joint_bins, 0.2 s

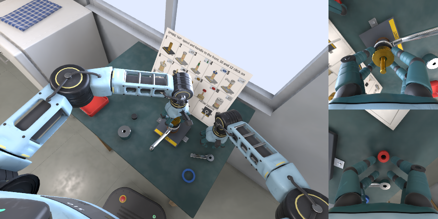R joints 91 38 -114 84 -86 67 -63, 524 -205 20, 0 0 -100, 30 -95 0, 31, tips 19 -23 131, 19 24 131, -19 17 129, -19 -17 130. L joints 92 5 -99 67 -85 82 -155, 512 -26 111, -1 0 -100, -79 61 0, 33, tips 19 24 131, 19 -24 131, -19 -22 131, -19 22 131. Torso joints 718. Base. Camera 193 -96 757, 46 17 -87, 43 -90 5

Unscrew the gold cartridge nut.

146 136 128 144 134 140 169 108 128 126 128 128 128 128 128 133 128 128 124 128 128 128 128 127 130 128 165 31 128 117 124 128 145 121 128 144 121 128 113 121 128 128 128 128
